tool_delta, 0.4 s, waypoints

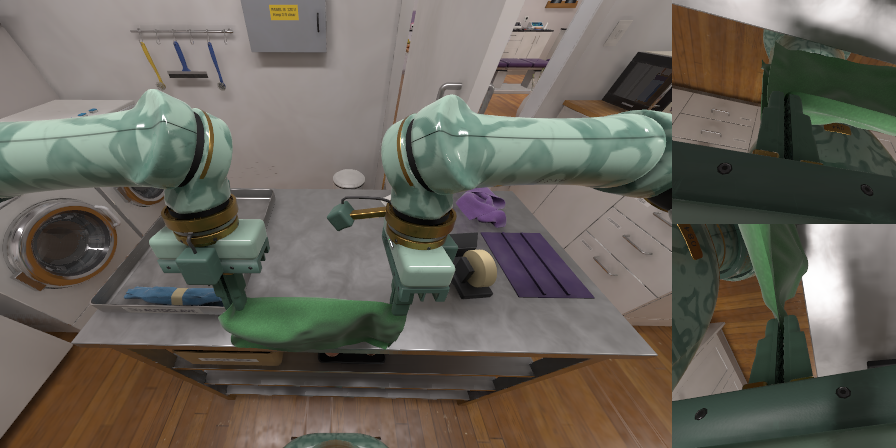R 89 302 144, 1 98 -21, 0 21 98, 3. L -142 299 148, 0 98 -21, 100 0 0, 3. Base. Head 0 45. Camera 478, 0 71 71, 100 0 0

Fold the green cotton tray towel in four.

R501488553503500500497 L489500553500497500501 B500500500 E500500
